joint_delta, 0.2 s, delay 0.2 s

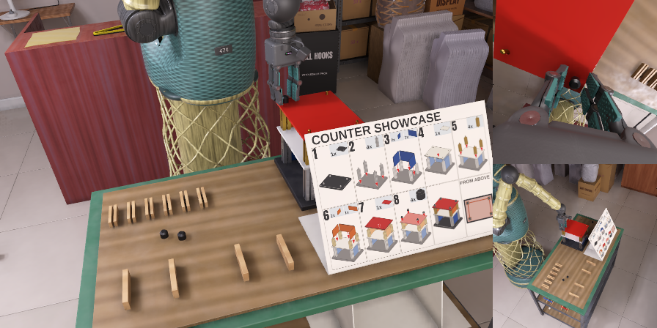R joints 158 -10 26 120 0 -35 28, 566 35 1022, 1 1 -100, -1 -100 -1, 36. Torso joints 612. Camera 1474 -425 1491, -78 29 -56, 39 92 -8

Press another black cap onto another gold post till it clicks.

R515545479499467464450500
